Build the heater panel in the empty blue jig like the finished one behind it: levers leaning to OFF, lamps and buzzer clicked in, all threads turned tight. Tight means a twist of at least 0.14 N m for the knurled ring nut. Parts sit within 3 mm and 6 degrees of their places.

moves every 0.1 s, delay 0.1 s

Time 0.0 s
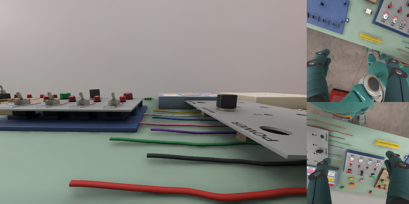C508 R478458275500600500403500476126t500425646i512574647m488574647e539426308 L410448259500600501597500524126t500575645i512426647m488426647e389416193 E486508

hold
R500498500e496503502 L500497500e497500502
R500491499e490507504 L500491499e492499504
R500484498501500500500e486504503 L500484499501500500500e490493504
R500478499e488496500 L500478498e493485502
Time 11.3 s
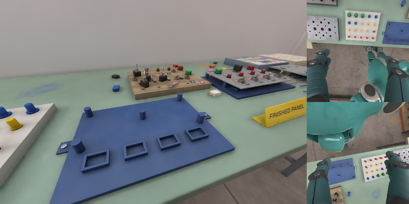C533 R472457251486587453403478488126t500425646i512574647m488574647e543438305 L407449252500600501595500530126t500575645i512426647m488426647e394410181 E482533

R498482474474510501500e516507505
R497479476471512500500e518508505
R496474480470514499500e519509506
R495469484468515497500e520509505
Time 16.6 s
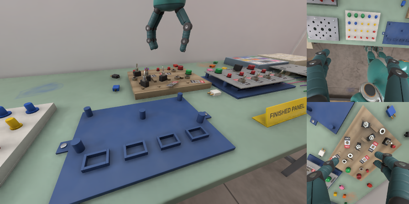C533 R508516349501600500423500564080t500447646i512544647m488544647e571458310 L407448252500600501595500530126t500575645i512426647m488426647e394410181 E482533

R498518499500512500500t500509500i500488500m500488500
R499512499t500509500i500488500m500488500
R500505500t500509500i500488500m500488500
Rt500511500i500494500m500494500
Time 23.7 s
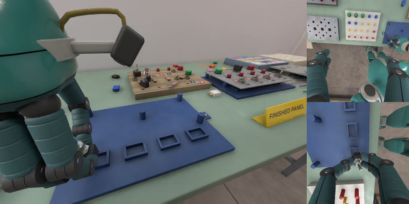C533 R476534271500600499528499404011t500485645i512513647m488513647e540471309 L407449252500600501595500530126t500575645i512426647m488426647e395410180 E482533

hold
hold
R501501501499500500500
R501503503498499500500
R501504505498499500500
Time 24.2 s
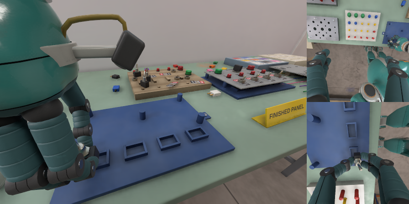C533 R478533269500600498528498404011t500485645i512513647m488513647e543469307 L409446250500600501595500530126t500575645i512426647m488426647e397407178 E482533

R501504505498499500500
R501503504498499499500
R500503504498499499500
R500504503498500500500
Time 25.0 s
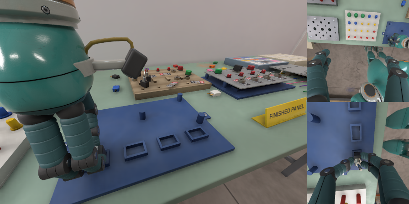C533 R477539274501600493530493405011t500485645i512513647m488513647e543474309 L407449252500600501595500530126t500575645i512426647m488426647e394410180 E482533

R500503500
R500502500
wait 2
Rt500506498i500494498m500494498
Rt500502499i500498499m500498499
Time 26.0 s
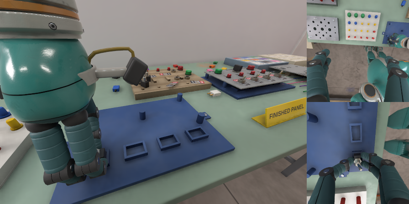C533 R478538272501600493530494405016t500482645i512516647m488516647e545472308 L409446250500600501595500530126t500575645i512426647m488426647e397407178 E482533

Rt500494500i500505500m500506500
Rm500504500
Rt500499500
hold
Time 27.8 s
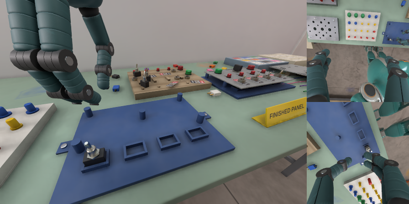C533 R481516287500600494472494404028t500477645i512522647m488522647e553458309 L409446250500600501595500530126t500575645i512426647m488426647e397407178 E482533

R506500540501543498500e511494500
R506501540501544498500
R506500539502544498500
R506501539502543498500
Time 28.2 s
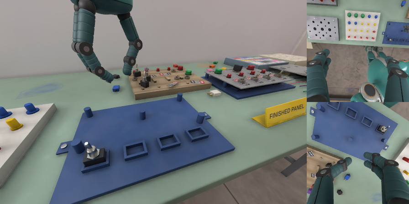C533 R481518307500600495418498443028t500477645i512522647m488522647e555459311 L407449252500600501595500530126t500575645i512426647m488426647e394410180 E482533

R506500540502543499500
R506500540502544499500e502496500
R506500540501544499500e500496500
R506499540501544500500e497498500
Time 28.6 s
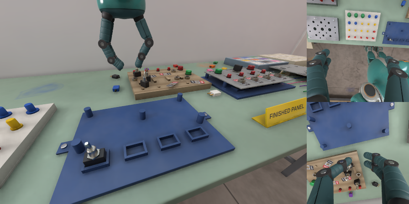C533 R484518325501600497400501505028t500477645i512522647m488522647e556458311 L407449252500600501595500530126t500575645i512426647m488426647e394410181 E482533

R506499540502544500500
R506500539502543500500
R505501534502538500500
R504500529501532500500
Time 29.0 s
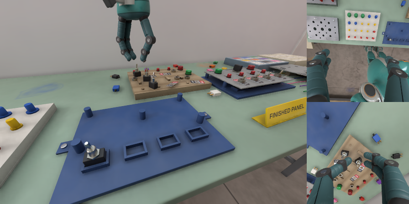C533 R486518340500600498419501559028t500477645i512522647m488522647e554458311 L407449252500600501595500530126t500575645i512426647m488426647e394410180 E482533

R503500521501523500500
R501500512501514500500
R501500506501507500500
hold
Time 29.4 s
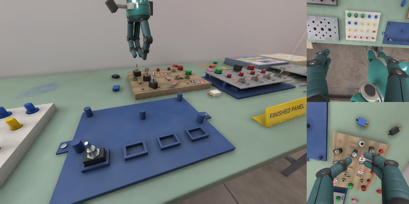C533 R487518350500600500448500585028t500477645i512522647m488522647e550459311 L407449252500600501595500530126t500575645i512426647m488426647e394410180 E482533

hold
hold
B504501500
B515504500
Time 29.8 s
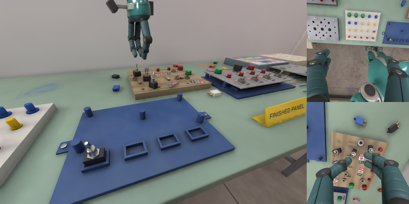C533 R489516348500600500448500585028t500477645i512522647m488522647e552457310 L409446250499600501595500530126t500575645i512426647m488426647e396407179 E482533

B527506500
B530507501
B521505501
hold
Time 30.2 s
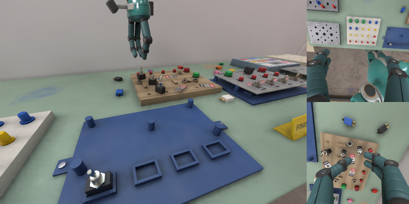C533 R487514349500600499448501585028t500477645i512522647m488522647e551453308 L407444251500600500595500530126t500575645i512426647m488426647e395404178 E482533

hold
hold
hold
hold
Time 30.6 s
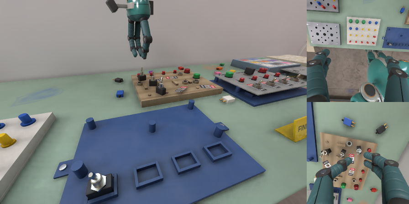C533 R490515350500600500448500585028t500477645i512522647m488522647e553456311 L410446251499600501595500530126t500575645i512426647m488426647e397407180 E482533

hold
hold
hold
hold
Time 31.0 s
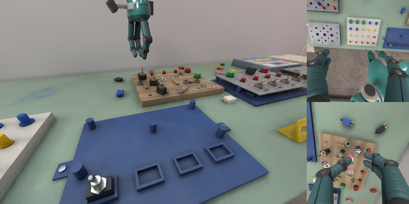C533 R490515349500600500448500585028t500477645i512522647m488522647e553456310 L410445250500600501595500530126t500575645i512426647m488426647e397407179 E482533

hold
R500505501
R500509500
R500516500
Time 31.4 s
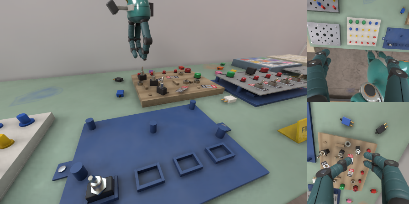C533 R490517349500600500448500585028t500477645i512522647m488522647e553457310 L410446251500600501595500530126t500575645i512426647m488426647e397407179 E482533

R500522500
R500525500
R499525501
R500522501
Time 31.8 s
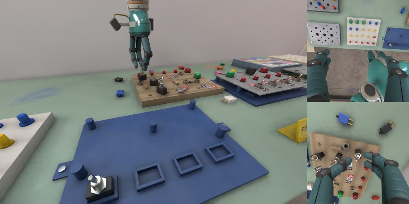C533 R490527350500600500448500585028t500477645i512522647m488522647e553463311 L410446251500600501595500530126t500575645i512426647m488426647e397407179 E482533

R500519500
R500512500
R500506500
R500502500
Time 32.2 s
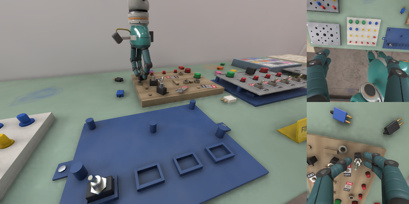C533 R490533350500600500448500585028t500477645i512522647m488522647e552466310 L410445251500600501595500530126t500575645i512426647m488426647e397407179 E482533

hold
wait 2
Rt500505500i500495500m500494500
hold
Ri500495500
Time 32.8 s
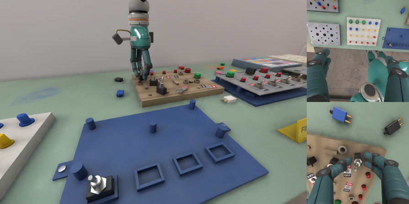C533 R490533350500600500448500585023t500479645i512520647m488519647e552466310 L410446251500600501595500530126t500575645i512426647m488426647e397407179 E482533

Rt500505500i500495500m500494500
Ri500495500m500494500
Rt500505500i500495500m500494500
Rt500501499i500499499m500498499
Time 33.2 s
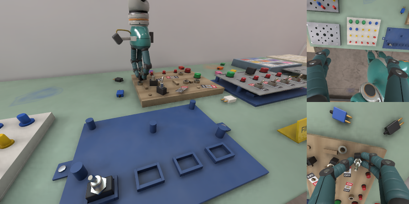C533 R490533350500600500448500585014t500483646i512515647m488514647e552466311 L410446251500600501595500530126t500575645i512426647m488426647e397407179 E482533

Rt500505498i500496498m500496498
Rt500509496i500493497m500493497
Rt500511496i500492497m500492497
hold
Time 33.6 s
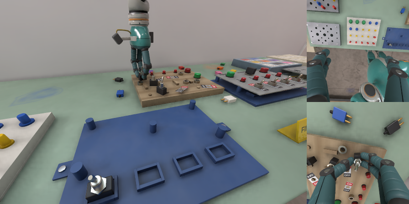C533 R490533350500600500448500585012t500484645i512514646m488513647e552466311 L410446251500600501595500530126t500575645i512426647m488426647e397407180 E482533

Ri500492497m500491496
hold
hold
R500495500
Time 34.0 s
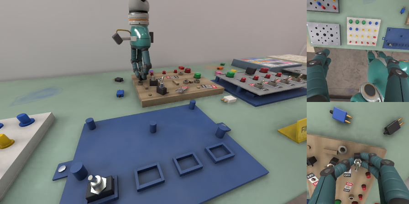C533 R490533350500600500448500585011t500485645i512514646m488513647e552466310 L410446251500600501595500530126t500575645i512426647m488426647e397407179 E482533

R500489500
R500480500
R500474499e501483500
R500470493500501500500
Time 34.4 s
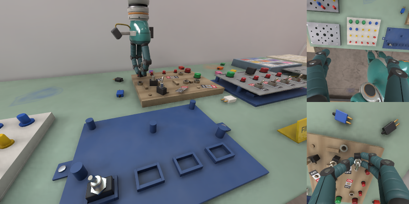C533 R490527350500600500448500585011t500485645i512514646m488513646e553462311 L410445251500600501595500530126t500575645i512426647m488426647e397407179 E482533

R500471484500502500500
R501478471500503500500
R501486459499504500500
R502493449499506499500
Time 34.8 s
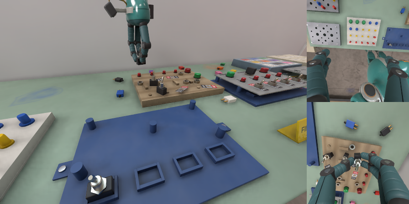C533 R490516340500600500451499587011t500485645i512514646m488513646e560456311 L410446251500600501595500530126t500575645i512426647m488426647e397407180 E482533

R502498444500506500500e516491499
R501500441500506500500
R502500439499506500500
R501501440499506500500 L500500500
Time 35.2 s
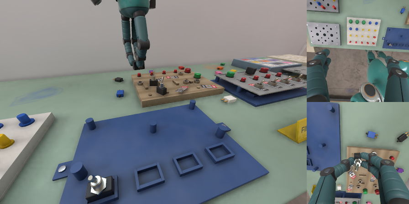C533 R491515315500600501459499591011t500485645i512514646m488513646e565453310 L410445251500600501595500530126t500575645i512426647m488426647e397407179 E482533

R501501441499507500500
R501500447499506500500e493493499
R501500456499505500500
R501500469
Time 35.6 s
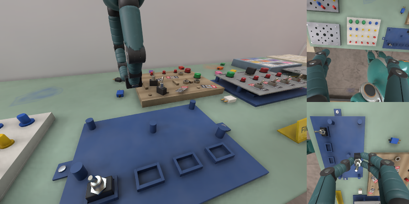C533 R492515291500600501467499594011t500485645i512514646m488513646e563450310 L410445251500600501595500530126t500575645i512426647m488426647e397406179 E482533

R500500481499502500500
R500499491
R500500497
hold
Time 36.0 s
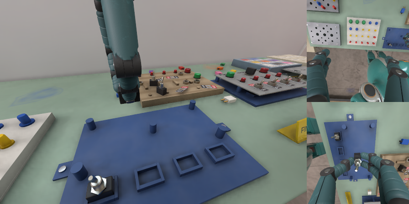C533 R492515283500600500470500595011t500485645i512514646m488513646e561450310 L410446251500600501595500530126t500575645i512426647m488426647e397407179 E482533

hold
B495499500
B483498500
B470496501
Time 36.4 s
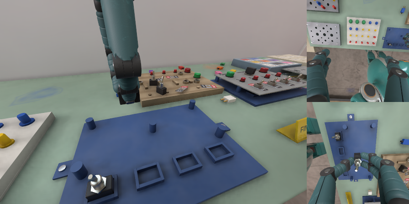C533 R492515283501600500470501595011t500485645i512514646m488513646e561450309 L410446251500600501595500530126t500575645i512426647m488426647e398407179 E482533

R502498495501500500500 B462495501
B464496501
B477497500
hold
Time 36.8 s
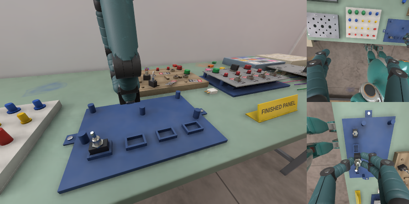C533 R493516281500600501470499595011t500485645i512514646m488513646e562452309 L411446248499600502595500530126t500575645i512426647m488426647e398408179 E482533

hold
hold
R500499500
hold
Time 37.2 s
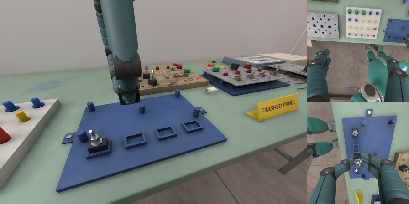C533 R492516283501600500470500595011t500485645i512514646m488513646e561451309 L410447251500600501595500530126t500575645i512426647m488426647e398408179 E482533

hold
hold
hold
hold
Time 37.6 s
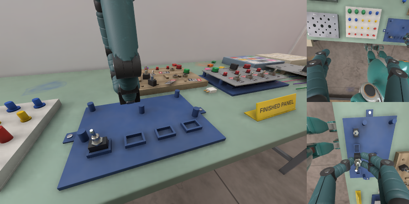C533 R492517284501600500470500595011t500485645i512514646m488513646e561451310 L410447251500600501595500530126t500575645i512426647m488426647e398408179 E482533

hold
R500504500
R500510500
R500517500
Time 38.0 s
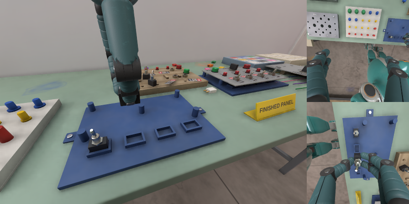C533 R492519284501600500470500595011t500485645i512514646m488513646e561453310 L410447251500600501595500530126t500575645i512426647m488426647e398408180 E482533

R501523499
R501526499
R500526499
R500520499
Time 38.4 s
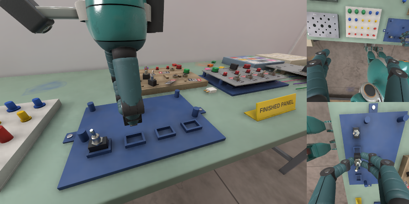C533 R493529283501600500470500595011t500485645i512514646m488513646e560459311 L410447251500600501595500530126t500575645i512426647m488426647e398408179 E482533

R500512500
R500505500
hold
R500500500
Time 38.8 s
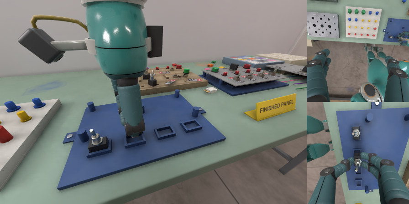C533 R493533283501600500470500595011t500485645i512514646m488513646e560461311 L410447251500600501595500530126t500575645i512426647m488426647e398408179 E482533

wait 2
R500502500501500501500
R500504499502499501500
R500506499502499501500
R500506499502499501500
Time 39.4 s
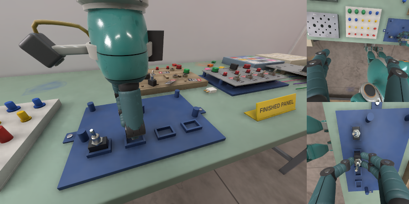C533 R493534283499600502469498595011t500485645i512514646m488513646e560462311 L410447251500600501595500530126t500575645i512426647m488426647e398408179 E482533

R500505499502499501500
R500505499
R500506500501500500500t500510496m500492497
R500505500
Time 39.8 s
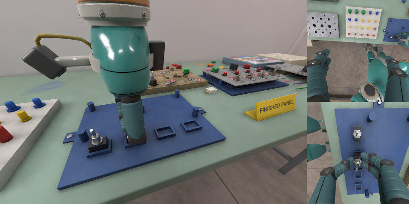C533 R493537283498600504469495595011t500485645i512514646m488513646e560464311 L410447251500600501595500530126t500575645i512426647m488426647e398408179 E482533

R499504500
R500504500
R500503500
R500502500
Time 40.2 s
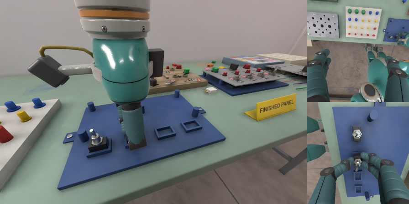C533 R493538283498600505469495595011t500485645i512514646m488513647e559465311 L410447251500600501595500530126t500575645i512426647m488426647e398408179 E482533

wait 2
Rt500505498i500496499m500496499
Rt500499500i500499500m500499500
Rt500498500i500502500m500501500
Rt500497500i500503500m500503500
Rt500497500i500504500m500504500
Rt500495500i500505500m500507500 L500500500
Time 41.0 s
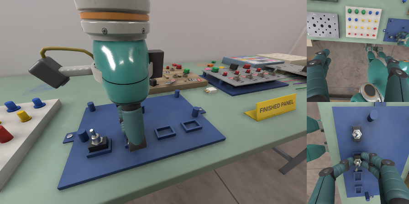C533 R492538283498600505469495595016t500482645i512516647m488515647e559465311 L410447251500600501595500530126t500575645i512426647m488426647e398408180 E482533

Rt500495500
Rt500498500i500503500
Rm500501500
hold
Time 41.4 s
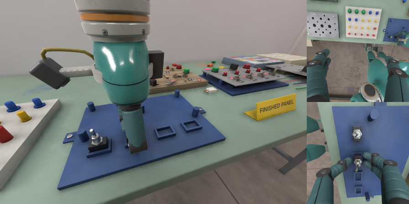C533 R492539283498600505469495595026t500478645i512521647m488521647e559465311 L410447251500600501595500530126t500575645i512426647m488426647e398408179 E482533

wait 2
R500495500
R500489500
R500480500
R500472500500499500500e502479499
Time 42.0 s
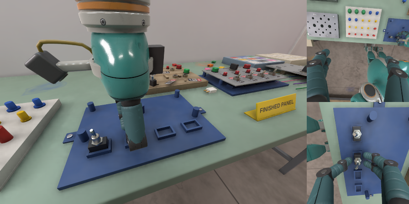C533 R493535283498600505469495595026t500478645i512521647m488521647e560462311 L410447251500600501595500530126t500575645i512426647m488426647e398408179 E482533

R500466502500497500500
R500464506500494499500t500499501i500501500m500501500
R500471515500486499500
R500480524499477498500t500499500
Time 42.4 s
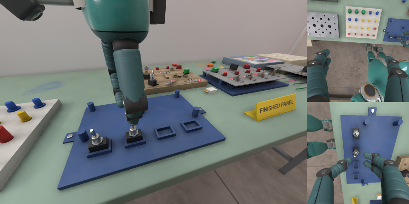C533 R493521285499600505461495592027t500477646i512521647m488521647e562453310 L410447251500600501595500530126t500575645i512426647m488426647e398408179 E482533

R500489533499467498500
R501495540500460498500
R501499542500457498500
R501500543500456498500
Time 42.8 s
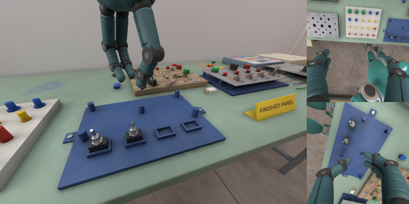C533 R493516300499600503421497561028t500477645i512522647m488522647e567454310 L410447251500600501595500530126t500575645i512426647m488426647e398408179 E482533

R501501544500455498500
R500500544500455498500e498503501
R500500543500455499500e495502501
R500500542500455499500e493504501
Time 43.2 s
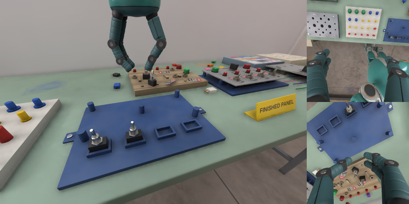C533 R493516319500600501400500498028t500477645i512522647m488522647e566456310 L410447251500600501595500530126t500575645i512426647m488426647e398408180 E482533

R500502541500457499500e491505500
R501505537500461499500
R501508529500469499500
R500511520500478500500
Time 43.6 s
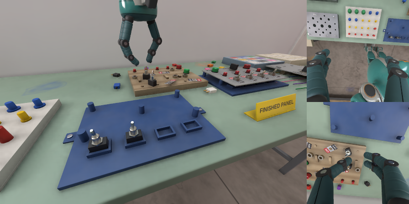C533 R493517335500600500416500446028t500477645i512522647m488522647e563458310 L410447251500600501595500530126t500575645i512426647m488426647e398408179 E482533

R500510511501488500500
R500508505501495500500
hold
hold
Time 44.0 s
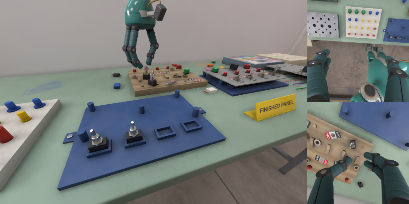C533 R493522340500600500429500429028t500477645i512522647m488522647e561461311 L410447251500600501595500530126t500575645i512426647m488426647e398408179 E482533

hold
R502495499
R506490498500501500500
R513492495500502500500
